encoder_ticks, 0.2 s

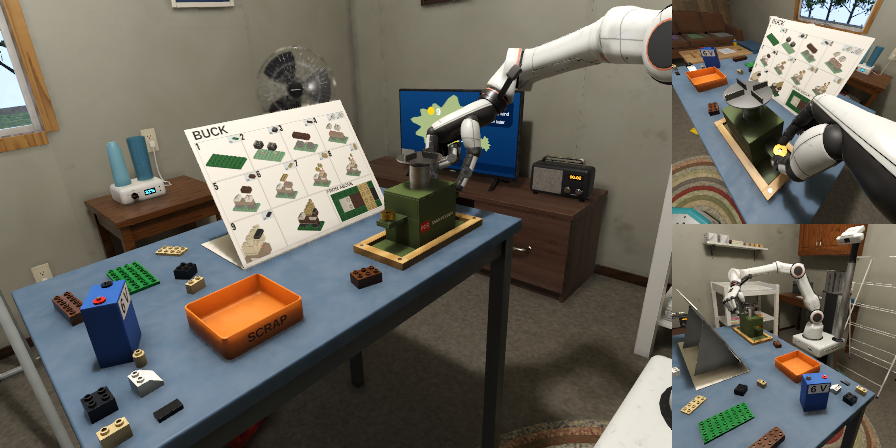R joints 31 22 81 15 100 -90, 602 -112 96, -22 42 -88, 87 49 1, 10, tips 22 45 177, 22 87 178, 9 64 89, -14 61 80, -31 59 72. Torso joints 251. Base. Camera 57 679 398, 71 -60 -37, -67 -74 -9
2406,2294,2966,2223,3188,1022,10,22,45,177,22,87,178,9,64,89,-14,61,80,-31,59,72,251,0,0,2048

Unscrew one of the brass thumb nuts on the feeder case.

2377,2416,2790,2072,3423,831,0,22,59,173,25,72,173,9,64,89,-14,61,80,-30,59,73,251,0,0,2048
